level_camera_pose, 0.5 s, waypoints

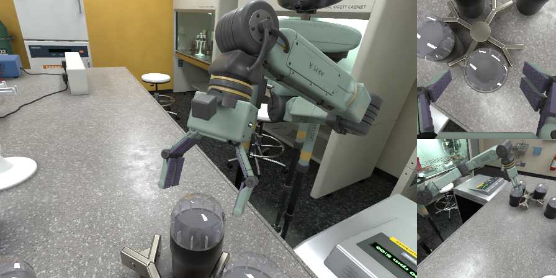R 6 237 279, -20 91 -37, -89 0 46, 106. Camera 388, 3 45 89, 100 -7 0
R502559320480591463411500546106

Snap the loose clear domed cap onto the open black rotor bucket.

R505543326480591463411500546120
